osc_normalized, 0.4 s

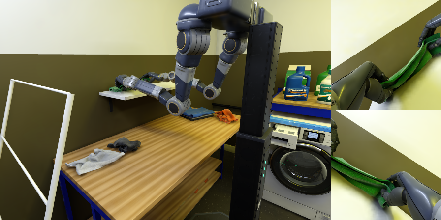R 718 -111 1187, 74 22 -64, 62 17 77, 5, tips 24 52 119, 21 94 127, 4 50 127, -13 69 122, -28 71 110. L 698 112 1187, 74 -21 -64, -62 17 -77, 4, tips 16 -27 124, 21 -47 125, 5 -47 125, -12 -47 122, -27 -49 109. Base. Camera -299 806 1354, 64 -72 -28, -75 -66 -3

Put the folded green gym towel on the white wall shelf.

[-0.031, -0.004, -0.003, 0.000, 0.000, 0.000, 0.92, 0.000, 0.000, 0.000, 0.000, 0.000, 0.000, 0.000, 0.000, 0.000, 0.000, 0.000, 0.000, 0.000, 0.000, 0.000, -0.015, 0.001, -0.005, 0.000, 0.000, 0.000, 1.00, 0.000, 0.000, 0.000, 0.000, 0.000, 0.000, 0.000, 0.000, 0.000, 0.000, 0.000, 0.000, 0.000, 0.000, 0.000, 0.000, 0.000, 0.000]
